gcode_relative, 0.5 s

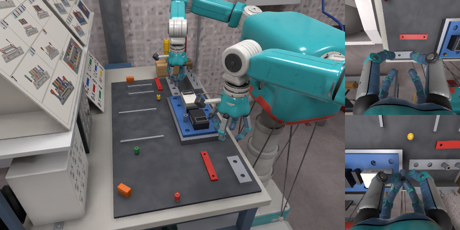R 410 -144 126, 0 0 -100, -71 -70 0, 7, tips 0 -11 122, 15 0 123, 0 9 121, -8 0 120. L 370 309 200, 0 -1 -100, 69 -72 1, 44, tips 0 29 123, 28 0 123, 0 -28 123, -28 0 123. Base. Camera 625 780 636, -17 -79 -60, -98 21 1

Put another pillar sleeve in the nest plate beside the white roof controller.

T1 G91 G1 X8.7 Y81.4 Z6.3 A0.0 B0.0 C0.0 S0.0
T1 M100 (thumb) 1.0 0.0 0.0
T1 M100 (index) -0.1 -1.0 0.0
T1 M100 (middle) 1.0 1.0 0.0
T1 M100 (ring) -0.5 -1.0 0.5
T2 G91 G1 X0.0 Y0.0 Z0.0 A0.0 B0.0 C0.0 S44.1
